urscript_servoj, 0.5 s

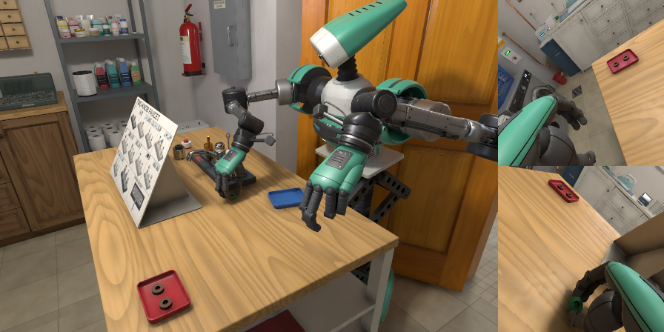R joints 95 27 -87 104 51 -75 68, 541 26 22, -1 3 -100, 98 22 0, 19, tips 15 29 125, 24 63 125, 6 63 125, -10 40 64, -22 39 59. L joints 120 81 -90 101 -103 76 -148, 545 428 171, 0 0 -100, -98 -21 0, 40, tips 14 -19 124, 24 -74 125, 7 -74 125, -10 -40 66, -21 -39 59. Torso joints 188. Base. Camera 904 801 519, -43 -79 -43, -87 49 -3
servoj([1.6562, 0.4732, -1.5181, 1.8092, 0.8955, -1.3038, 1.1953]) # right
rq_move(203) # right
set_thumb([0.015, 0.029, 0.125]) # right
set_index([0.024, 0.063, 0.125]) # right
set_middle([0.006, 0.063, 0.125]) # right
set_ring([-0.010, 0.040, 0.064]) # right
set_little([-0.022, 0.039, 0.059]) # right
servoj([2.0939, 1.4142, -1.5740, 1.7594, -1.7990, 1.3208, -2.5763]) # left
rq_move(148) # left
set_thumb([0.014, -0.019, 0.124]) # left
set_index([0.024, -0.074, 0.125]) # left
set_middle([0.007, -0.074, 0.125]) # left
set_ring([-0.010, -0.040, 0.066]) # left
set_little([-0.021, -0.039, 0.059]) # left
set_torso([0.188])
set_base([0.000, 0.000, 0.0000])

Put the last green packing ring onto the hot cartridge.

servoj([1.6670, 0.4719, -1.5053, 1.8092, 0.9104, -1.3173, 1.1871]) # right
rq_move(243) # right
set_thumb([0.015, 0.032, 0.124]) # right
set_index([0.024, 0.061, 0.125]) # right
set_little([-0.021, 0.039, 0.059]) # right
set_thumb([0.015, -0.019, 0.124]) # left
set_index([0.024, -0.075, 0.125]) # left
set_ring([-0.010, -0.041, 0.065]) # left
set_little([-0.022, -0.040, 0.059]) # left
set_base([0.000, 0.000, 0.0002])
